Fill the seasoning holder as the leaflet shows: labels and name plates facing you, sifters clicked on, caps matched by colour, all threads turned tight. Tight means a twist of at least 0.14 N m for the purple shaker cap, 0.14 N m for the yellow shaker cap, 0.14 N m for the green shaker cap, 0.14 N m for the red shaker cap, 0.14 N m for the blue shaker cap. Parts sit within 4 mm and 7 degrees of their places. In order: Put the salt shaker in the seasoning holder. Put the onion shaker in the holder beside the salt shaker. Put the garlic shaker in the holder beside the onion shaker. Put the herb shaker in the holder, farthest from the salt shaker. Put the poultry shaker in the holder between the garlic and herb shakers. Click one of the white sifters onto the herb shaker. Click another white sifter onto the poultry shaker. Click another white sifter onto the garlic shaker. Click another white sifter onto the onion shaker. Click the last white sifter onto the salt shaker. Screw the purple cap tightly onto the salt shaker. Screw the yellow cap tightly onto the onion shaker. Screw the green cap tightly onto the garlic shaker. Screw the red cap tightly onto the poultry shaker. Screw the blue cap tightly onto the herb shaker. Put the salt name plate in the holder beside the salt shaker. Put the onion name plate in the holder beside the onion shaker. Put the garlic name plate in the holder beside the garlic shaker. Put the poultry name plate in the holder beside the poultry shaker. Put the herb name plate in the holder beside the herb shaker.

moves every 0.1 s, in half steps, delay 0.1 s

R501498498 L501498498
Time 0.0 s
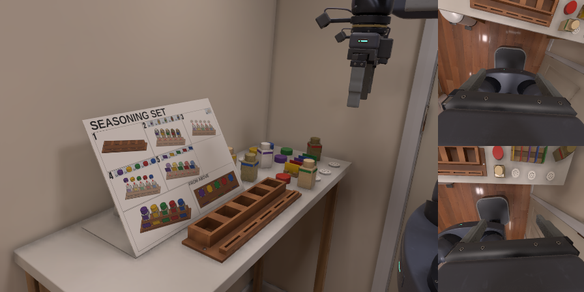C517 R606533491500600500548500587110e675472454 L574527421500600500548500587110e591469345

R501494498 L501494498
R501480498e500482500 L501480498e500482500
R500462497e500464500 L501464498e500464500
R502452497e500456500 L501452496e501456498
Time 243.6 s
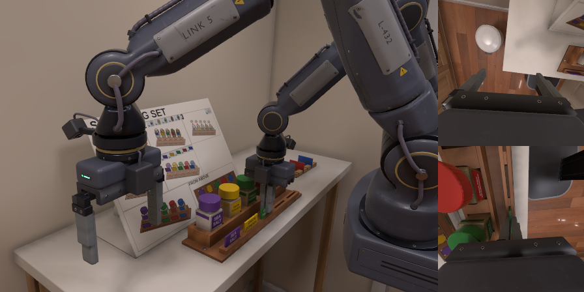C517 R535600439500600500582500442003e587483428 L472571359500600500553500585110e536469374

R502498501
hold
hold
hold
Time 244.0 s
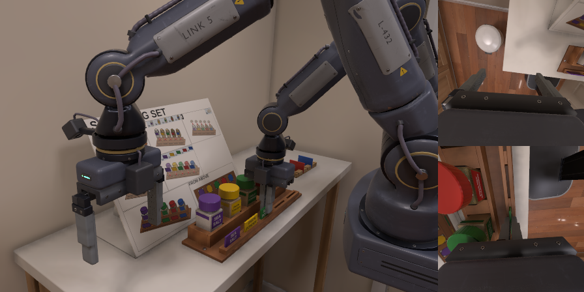C517 R535600439500600500582500442003e587483428 L472571359500600500553500585110e536470374

hold
hold
R503498499500500500511
hold
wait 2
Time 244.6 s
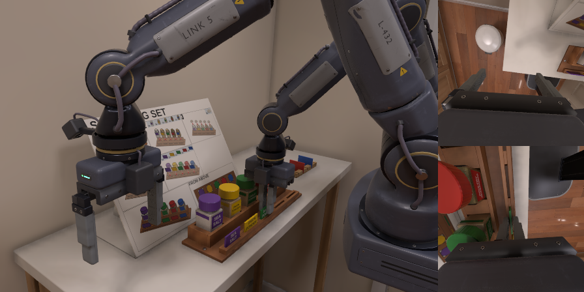C517 R535600439500600500582500442014e587483428 L472571359500600500553500585110e536469374

R505494503
R511472509
R520448520500498500500
R539444542500488500500
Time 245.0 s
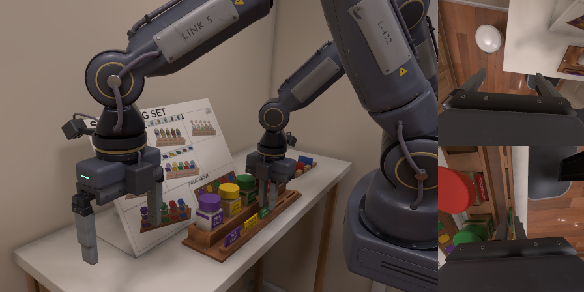C517 R536596441500600500582500443014e588481428 L471571359500600500553500585110e536469374

R555452562500474500500
R565470573500464500500
R569482581500456500506
R567490580500452500500
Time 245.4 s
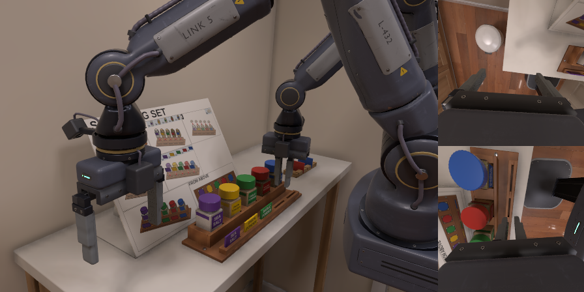C517 R548587454500600500592500461014e596470439 L472571359500600500553500585110e536469374

R565494583500446500500
R559496586501444498500
R555496591501440498500
R549496594500440500500
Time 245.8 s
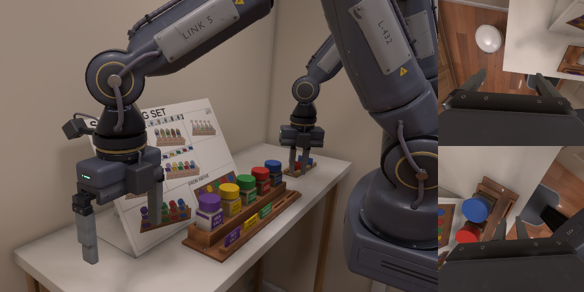C517 R561586473500600500600500502020e602462457 L472571359500600500553500585110e536470374

R540496596500440500500
R531496599503440499500
R525496600503444499500
R519496603500448500500
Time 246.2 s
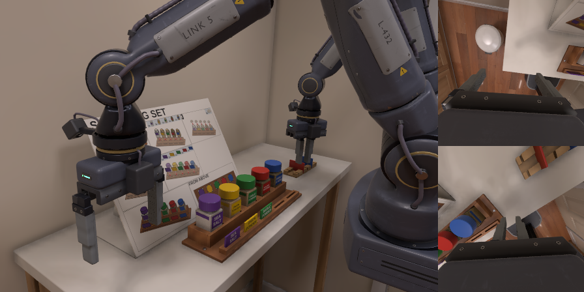C517 R569585494500600500589500545020e607460476 L472571359500600500553500585110e536470374

R515498605500450500500
R512502606500456500500
R512506596503464499500
R510516580503478499500
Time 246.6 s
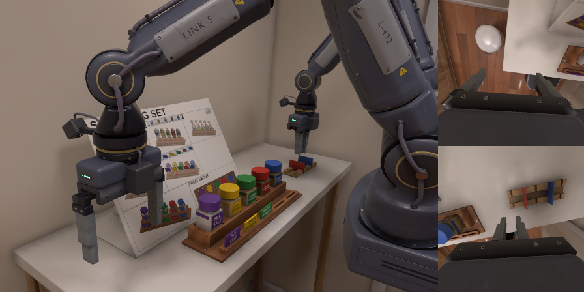C517 R572585517500600499569501573020e611463492 L472571359500600500553500585110e536470374

R508526558500490500500
R505522529
R503512509
R502504501502500501500
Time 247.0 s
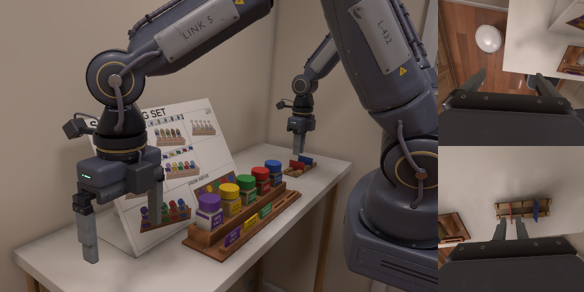C517 R573590527500600499563500578020e609467500 L472571359500600500553500585110e536470374

R501502498
hold
hold
hold
R503520499
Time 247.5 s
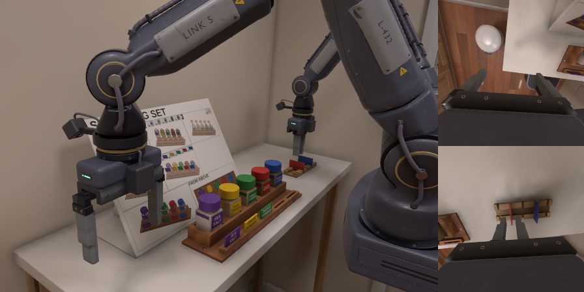C517 R573591527500600500562500578020e608467500 L472571359500600500553500585110e536470374

R502540497
R502548497500498500500
R503538499
R503520499
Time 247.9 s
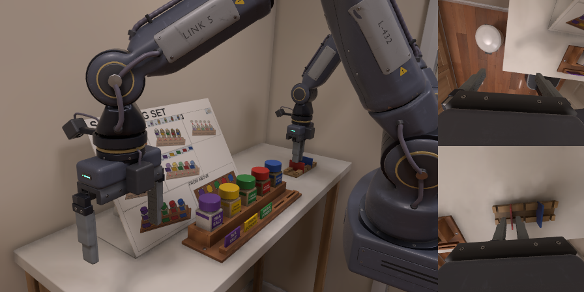C517 R573598526500600500562500578020e603471503 L472571359500600500553500585110e536470374

hold
R503500499
R502500501500500500480
hold
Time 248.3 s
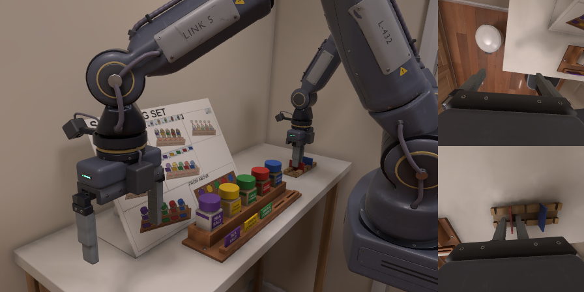C517 R573600527500600500562500579020e602472504 L472571359500600500553500585110e536470374

hold
hold
hold
hold
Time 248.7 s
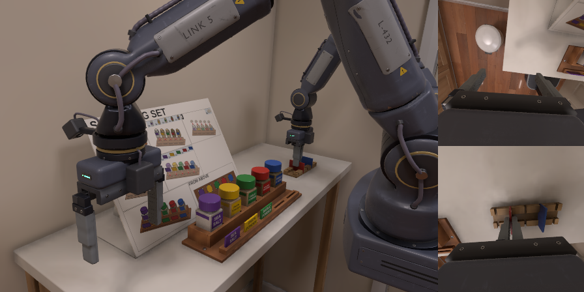C517 R573601527500600500562500579004e602473504 L472571359500600500553500585110e536470374

hold
hold
R502468497
R502440489500502500500
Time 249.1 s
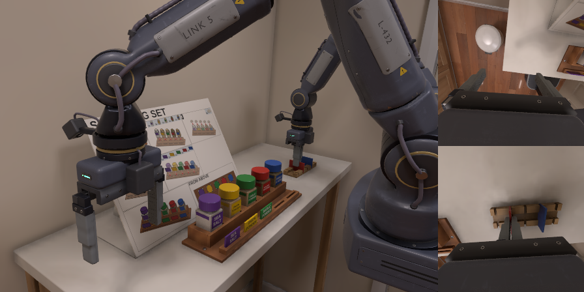C517 R573600527500600500562500579003e602473504 L472571359500600500553500585110e536470374

R502438463500514500500
R505454434500526500500
R504476414500538500500
R503494404500548500500
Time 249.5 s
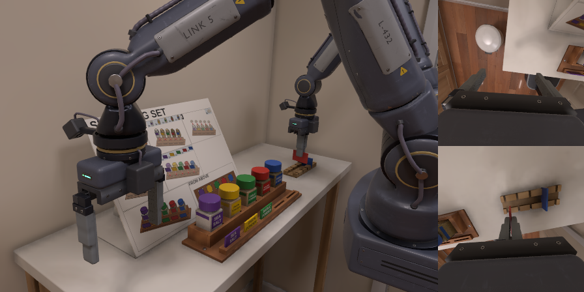C517 R573588516500600500572500569003e609465495 L472571359500600500553500585110e536470374

R500502397498558499500
R494500399500564500500e477490418
R485500402500566500500e476496413
R477500404499568502500e476502413
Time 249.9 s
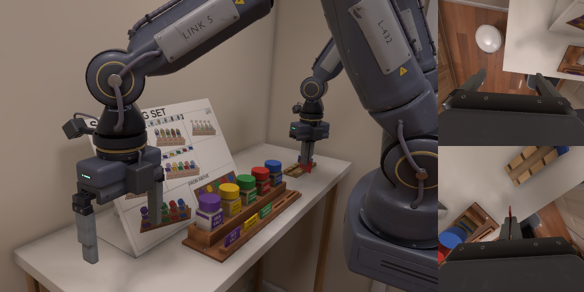C517 R572588494500600501595500531003e606461479 L472571359500600500553500585110e536469374

R466502406499570502500e475508410
R455500411499568502500
R446500417497566501500
R440500423497560501500
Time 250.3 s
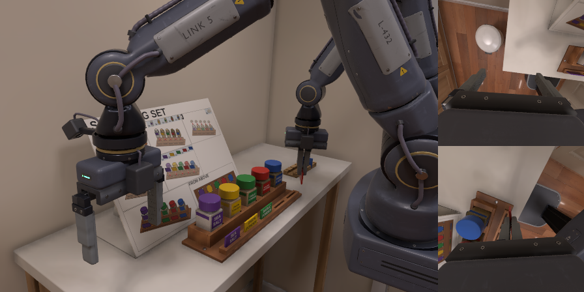C517 R563589474500600501598500481003e601463458 L472571358500600500553500585110e536470374

R436502422500554500500
R440504427500544500500
R453516443499528502500
R467528462499516502500
